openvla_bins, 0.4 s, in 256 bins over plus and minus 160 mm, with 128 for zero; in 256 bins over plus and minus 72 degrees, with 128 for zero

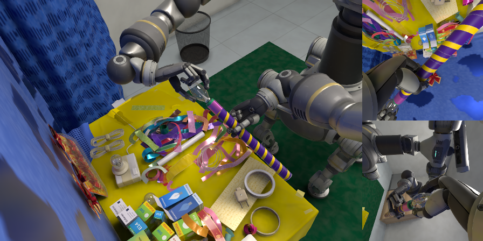R 45 -74 749, 71 70 7, 70 -70 -16, 32, tips 13 16 105, 20 60 106, 5 59 106, -9 34 55, -18 33 49. L 133 28 747, -62 43 -66, 51 -41 -75, 0, tips 12 -32 103, 19 -45 104, 5 -42 103, -8 -37 47, -18 -35 43. Camera 879, -11 -63 -77

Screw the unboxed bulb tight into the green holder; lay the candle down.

128 128 128 128 128 128 46 129 134 127 127 125 127 128 126 127 128 128 127 128 128 128 128 128 128 128 128 128 0 128 128 128 128 128 128 128 128 128 128 128 128 128 128 128
